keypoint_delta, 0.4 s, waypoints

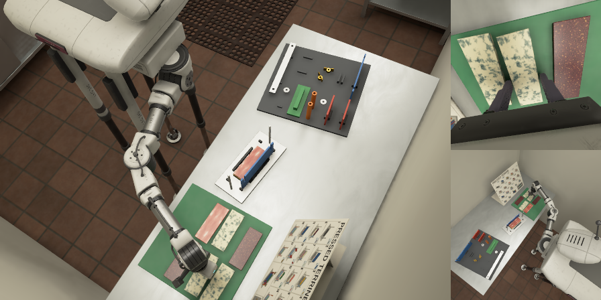R -203 1388 246, 0 100 0, -87 0 49, 56. Base. Camera 1416, -8 89 44, 100 9 0

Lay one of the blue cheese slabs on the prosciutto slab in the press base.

R499504501502499498502501498 B499500500
